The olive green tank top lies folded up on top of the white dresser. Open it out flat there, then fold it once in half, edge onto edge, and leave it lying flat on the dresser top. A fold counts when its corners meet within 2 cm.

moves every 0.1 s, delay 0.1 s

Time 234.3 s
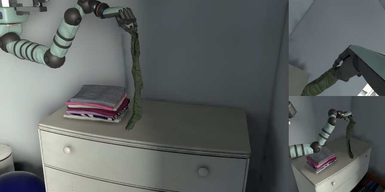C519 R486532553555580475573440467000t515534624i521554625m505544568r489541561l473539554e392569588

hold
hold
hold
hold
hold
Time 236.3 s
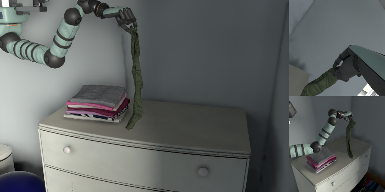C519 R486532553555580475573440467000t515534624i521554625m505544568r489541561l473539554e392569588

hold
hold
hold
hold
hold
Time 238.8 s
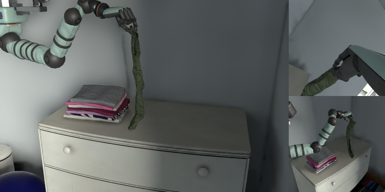C519 R486532553555580475573440467000t515534624i521554625m505544568r489541561l473539554e392569588

hold
hold
hold
hold
hold
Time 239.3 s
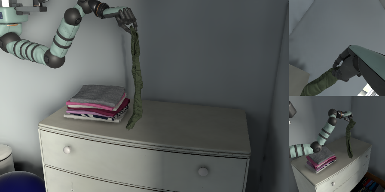C519 R486532553555580475573440467000t515534624i521554625m505544568r489541561l473539554e392569588

hold
hold
hold
hold
hold
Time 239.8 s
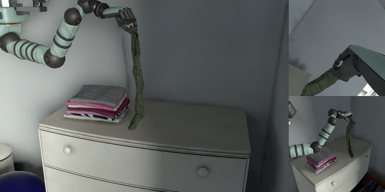C519 R486532553555580475573440467000t515534624i521554625m505544568r489541561l473539554e392569588

hold
hold
hold
hold
R503518501499494503500
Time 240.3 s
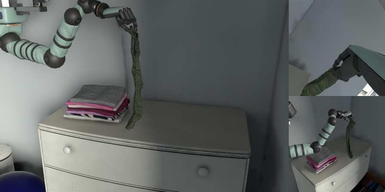C519 R486532553555580475573440467000t515534624i521554625m505544568r489541561l473539554e392569588

R505537503498489506500
R506543508498491508500l500499501
R508540517498495507500
R510537525498498506500
R509534527498501506500
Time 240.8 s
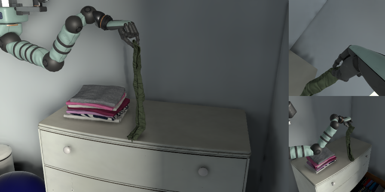C519 R489549557549584479582447478000t515534624i521554625m505544568r489541561l473538555e391575588

R508526524498502505500
R506520519498502504500
R505517515499501504500r500500501
R505516515499501503500
R504511511498501502500m500500501
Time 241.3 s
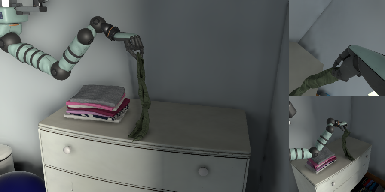C519 R493564569541588476586454478000t515534624i521553625m505544568r489541561l473538555e395588600

R501509509e506514524
R501505505499501501500i500498500e507508524
R501507506499501502500e508503524
R500508504e507500521
R501509504499501502500t500503499i500497499e507498517
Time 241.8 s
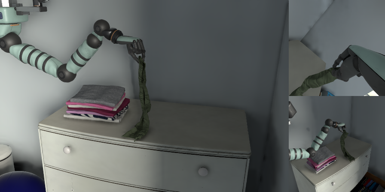C519 R495568575538589474587456478000t515534624i521553625m505544569r489541561l473538555e399594613

R502508504
R504507505498501501500
R504509507498501502500
R506518517498501504500
R509528526497501506500
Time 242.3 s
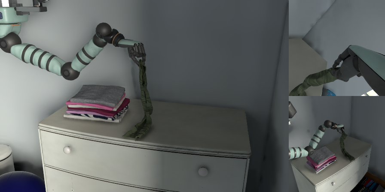C519 R495573578535589472588458478000t515534624i521553625m505544569r489541561l473538555e401593621

R510533532496501507500
R510533532496502506500
R510533532496502506500
R510532532497501506500
R510531532498501506500
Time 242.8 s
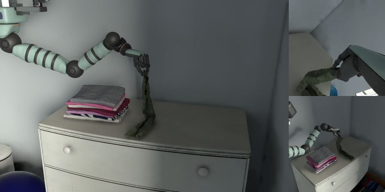C519 R500590594525591466592467478000t515534624i521553625m505544569r489541561l473538555e404594636

R509532532498500505500
R509532533499499504500
R509532533499499504500
R509531532499499504500
R509531532500499504500
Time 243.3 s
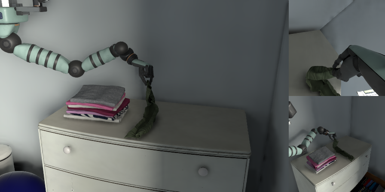C519 R505608612516591463595475479000t515535624i521553625m505544569r489541561l473538555e403597648

R509531532501499504500
R510530533502498503500
R509530533506497503500
R509529532509497503500
R510528530511497503500
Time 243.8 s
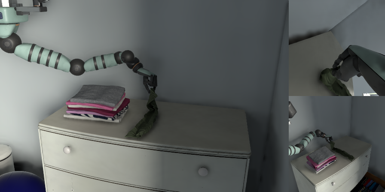C519 R510625630510594467597483481000t515535624i521552625m505544569r489541561l473538555e403596655

R510526529511496503500
R508524525510497502500
R507521522510499501500
R507519519509499501500
R506516516508499500500
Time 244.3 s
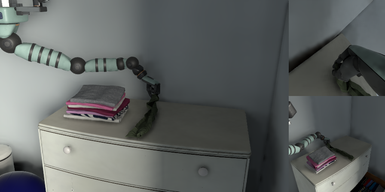C519 R515640646506599485598491483000t515536623i521552625m505544569r489541561l473538555e404594655

R503509510506499500500t500496501i501506501m500500501r500500501l500500501
Rt500485502i502519502m500500503r500499503l500500503
Rt500478501i503527501m500500505r500499504l500499504
Rt500482500
Rr500500502
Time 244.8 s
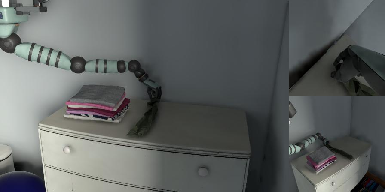C519 R516644651506600494598493484017t515524625i522568626m505544572r489540564l473538558e404593654

Rt500496500
hold
Ri500501500
hold
R500498500t500499500
R500485500500500499500i500501500
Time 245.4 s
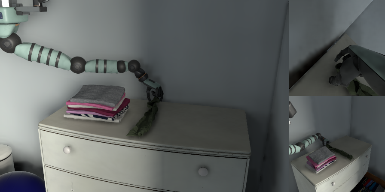C519 R516644651506600494598493484033t515513625i523579626m505544574r489540566l473537559e404593654

R499471501501500498500
R499466500502500498500t500498500i500502500
R497467496502500498500
R495470486501501497500
R492475476501502498500t500501500i500499500
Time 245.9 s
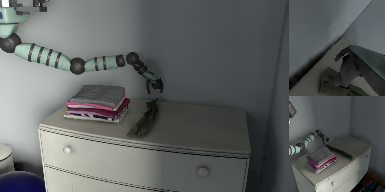C519 R516630651510599496598490484036t515512625i524581626m505544574r489540566l473537559e403595653

R489481466501503498500t500501500i500499500
R488487460501503498500i500498500
R487494457501504500500i500499500
R487497455500504500500t500503500i500496500m500500498r500500499l500500499
R487498455500504500500t500501500i500499500m500499500r500501500l500501500
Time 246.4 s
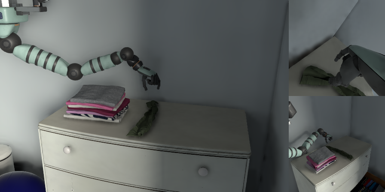C519 R510621632513599497597487478035t515512625i523580626m505544574r489540566l473537559e401601645

R488501458500504501500t500503500i500496500m500500501r500500501
R494500474t500504500i500496500m500500501r500500501l500500501
R498500492
Rt500502500r500500499
Rt500503499i500496499m500500498r500500498l500500498
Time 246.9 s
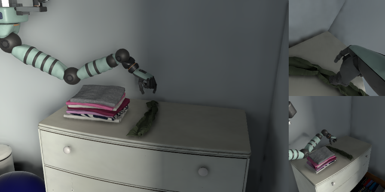C519 R505620615512599497596487473028t515517625i523575626m505544574r489540567l473538560e399605637

R500502497t500502500i500498500m500500499r500500499l500500499
R498507484500502501500t500505500i500496500m500500501l500500501
R496513469501503502500t500507500i500494500m500500501r500500501l500500501
R495516463501503503500t500510500i499491500
R494517462501503503500t500511500i499489500
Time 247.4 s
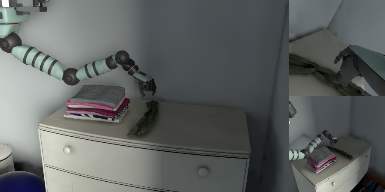C519 R504623609511599497595489471020t515522624i522569625m505544574r489540565l473538560e398605633

R495516463501503503500i500495500
R495516462501503503500t500504499i500496499m500500499r500500499
R495515463501503502500t500499500i500499500m500500501r500499500
R495516463501502502500t500502500i500497500m500500501r500500501
R495516465501502503500t500502500i500499500m500500501r500500501
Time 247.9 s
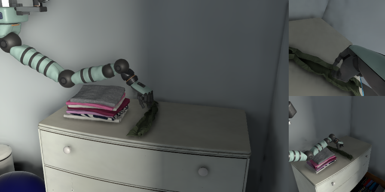C519 R501633588505600498594495465005t515532624i522560625m505544574r489540566l473538560e396604620

R496516469501503503500t500509498i499493498m500500497r500501498l500500498
R497517480t500501500i500499500m500500499r500500499l500499500
R498519490t500502500i500498500l500500501
R499520496t501505498i500495498m500500498r500500499l500501499
R500518499t500496501i501505501m500500501r500500501l500501500
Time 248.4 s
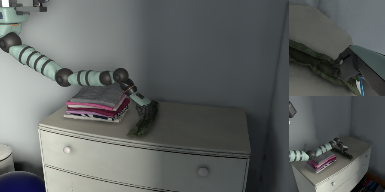C519 R499642574501600499593499462000t515536624i521556625m505544573r489540565l473537559e395600612

R501511500
hold
hold
Rt499497500
hold
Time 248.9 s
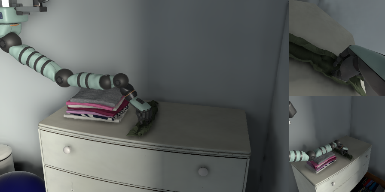C519 R499647574501600499593499462004t515533624i522560626m505543574r489540566l473538559e395601612

Ri500502500
Rt500498500
hold
R500501500
R500503500
R500504500t501504499i500496499m500500499r500500499
R499505501t501509498i499491498m500500497r500500497l500500498
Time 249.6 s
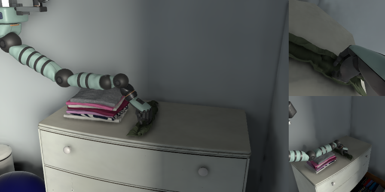C519 R499648574501600499593499462006t515531624i522561625m505543574r489540566l473538559e395601612

R499500500t501514496i499487495
Ri499490496m500500497r500500497l500500497
Rt501508497i500493497m500500497r500500497
Rt501508498m500500497l500500498
Rm500500497r500500497l500500498
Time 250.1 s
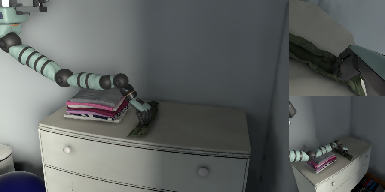C519 R499648574501600499593499462000t515539622i521553623m505544570r489540562l473538556e395601612

Rm500500497r500501497l500500498
Rt501506498i500494498m500500497l500501498
R499501501t500502500i500498500m500500497r500501497l500501498
R497502502t500500501i500500501r500501498l500501498
R494503504t500499501i500501501m500501500r500501500l500501499
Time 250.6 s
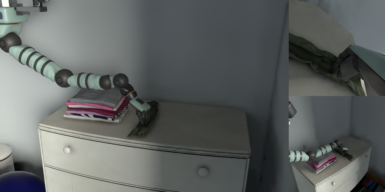C519 R499647574501600499593499462000t515539623i521553624m505544565r488541557l473539553e395601612

R490503507m500500502r500500502l500500501
R488503508m500500503r500499503l500499502
R491503506m500500504r500499504l500499503
Rt500498500i500501500l500499503
Rm500500503r500500503
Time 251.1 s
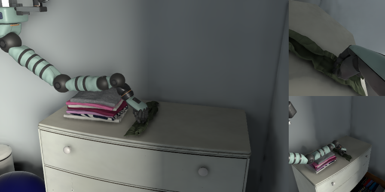C519 R495648577502600499593498462000t515540623i521555625m505544568r489541561l473538555e391609614

Rt500498501i500501501l500500502
Rt500498501m500499502r500499502
Rm500500502
R498503500499500497500l500500501
R497503501497500492500m500500501r500500501
R498503501497500492500t500498500i500502500m500500501
